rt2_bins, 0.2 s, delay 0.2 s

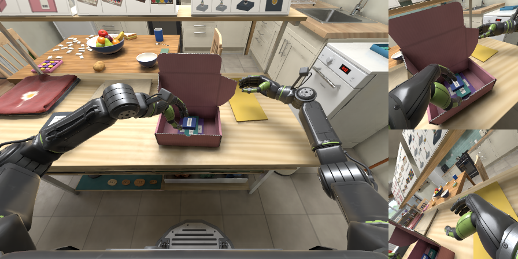R 640 -209 943, 1 99 -16, 100 -1 1, 42, tips 15 18 124, 21 76 125, 4 75 125, -12 75 122, -27 78 109. L 456 45 923, -2 -43 -90, -97 21 -7, 42, tips 15 -18 124, 24 -75 126, 6 -75 125, -10 -40 66, -21 -39 60. Base. Head 0 50. Camera 100 0 1301, 64 0 -77, 0 -100 0

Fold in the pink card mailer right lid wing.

0 128 127 128 128 128 128 143 128 128 128 128 128 128 128 128 128 128 128 128 128 128 128 121 113 126 153 123 124 145 128 128 128 128 128 128 128 128 128 128 128 128 128 128 128 128 128 128 128 128
